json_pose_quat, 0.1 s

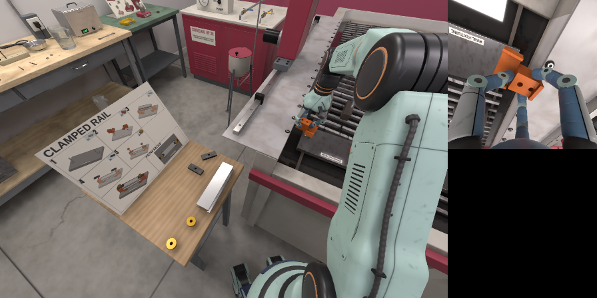R 501 -250 1004, 0 1 -100, 77 64 1, 36, tips 0 -23 146, 23 13 146, -24 13 146. Base. Head -12 52. Camera 47 194 1512, 60 -13 -79, -21 -98 0
{"arm": {"position": [0.501, -0.250, 1.004], "rotation": [0.002, -0.427, -0.904, -0.006], "gripper": 0.036, "thumb": [0.000, -0.023, 0.146], "index": [0.023, 0.013, 0.146], "middle": [-0.024, 0.013, 0.146]}, "base": [0.000, 0.000, 0.000], "head": [-0.209, 0.907]}

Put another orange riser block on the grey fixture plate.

{"arm": {"position": [0.513, -0.298, 0.998], "rotation": [-0.003, -0.389, -0.921, -0.003], "gripper": 0.021, "thumb": [0.000, -0.018, 0.144], "index": [0.013, 0.007, 0.142], "middle": [-0.014, 0.008, 0.142]}, "head": [-0.209, 0.904]}
